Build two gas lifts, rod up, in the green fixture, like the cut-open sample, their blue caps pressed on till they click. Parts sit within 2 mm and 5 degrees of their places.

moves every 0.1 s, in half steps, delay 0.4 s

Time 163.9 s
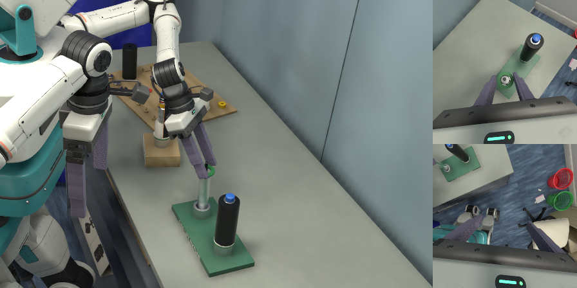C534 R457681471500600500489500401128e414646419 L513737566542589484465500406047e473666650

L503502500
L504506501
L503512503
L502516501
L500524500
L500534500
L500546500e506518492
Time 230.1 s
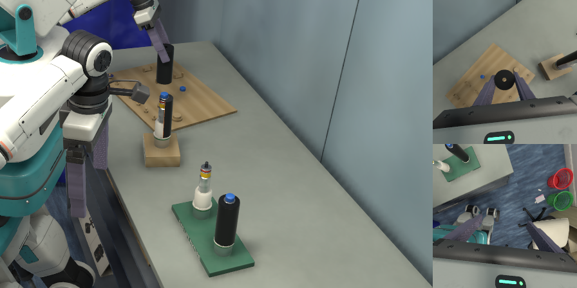C534 R457681471500600500489500401128e414646419 L482726692544589495487500401050e387699679

L552472382500508497500e564458513
L541472379498510499500e566456510
L531468376498510499500
L522466374498508499500
L517464375498508499500
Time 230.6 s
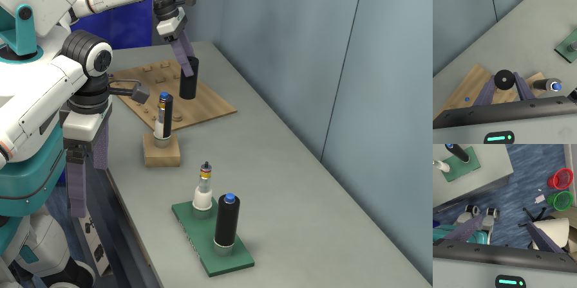C534 R457681471500600500489500401128e414646419 L499721664544589491480500402050e400691684

L512464374498508499500
L508464373498508499500
L507464374500508500500e588430468
L505468373500508500500e588422455
L507468374498506499500e586424441
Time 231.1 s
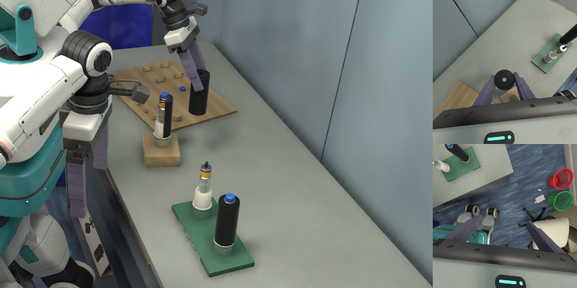C534 R457681471500600500489500401128e414646419 L506711626543589487471500404050e425674683

L512472374e586430428
L517476375498502499500e584436416
L520486383e573448413
L522496400498502499500e560464420
L519508433e540482445
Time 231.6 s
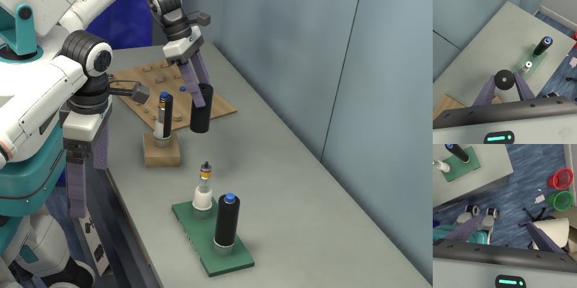C534 R457682471500600500489500401128e414646419 L508703590542589485466500406050e450653669

L512516463
L507522485
L504520498
L502510501
L499502502
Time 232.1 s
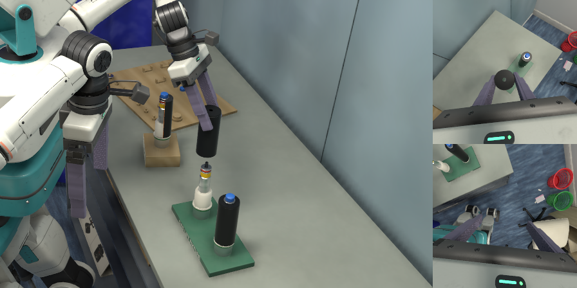C534 R457681471500600500489500401128e414646419 L513704567542589485465500406050e465644650

hold
hold
L500512500
L500528500
L499546502
L499560502
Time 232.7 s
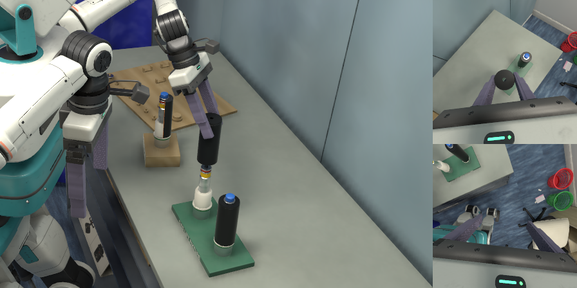C534 R457681471500600500489500401128e414646419 L513707566543589484465500406050e466646650

L500568500
L500566500e512522494
L497554500e508516496
L497540500e507514498
L500528500
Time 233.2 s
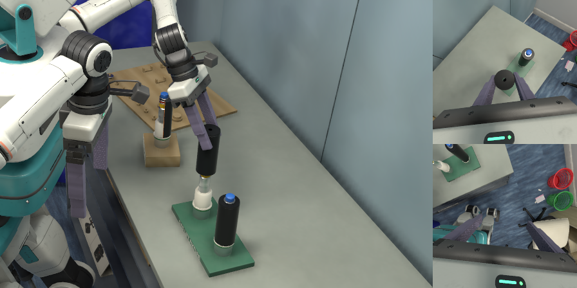C534 R457681471500600500489500401128e414646419 L513719567543589484465500406050e468652650

L500522500
L500518500
L497520500
L499528502
L499532502
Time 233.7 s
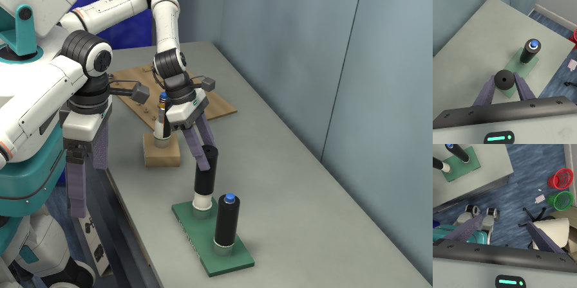C534 R457681471500600500489500401128e414646419 L513731567543589484465500406050e470656649

L495540503
L495544503
L496546505
L496544505
L496538505
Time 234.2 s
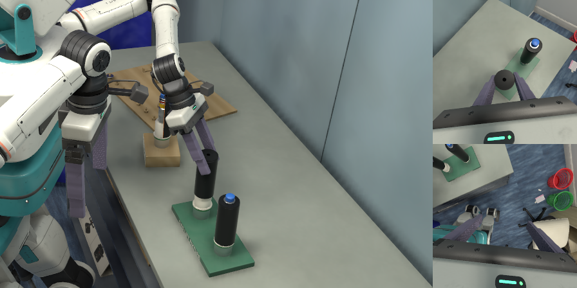C534 R457681471500600500489500401128e414646419 L514733566545588483465500406050e471657649

hold
hold
hold
L496534505
L496544505
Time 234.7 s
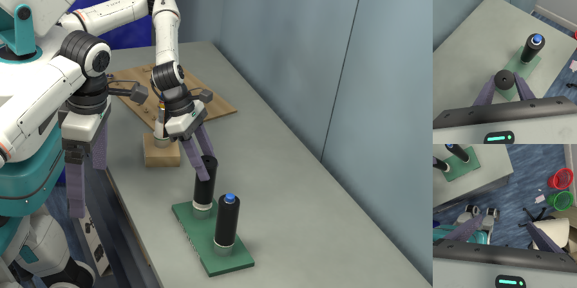C534 R457682471500600500489500401128e414646419 L514738566545588483465500406050e472659649

L496548505
L495544503
L495536503
hold
L495526506
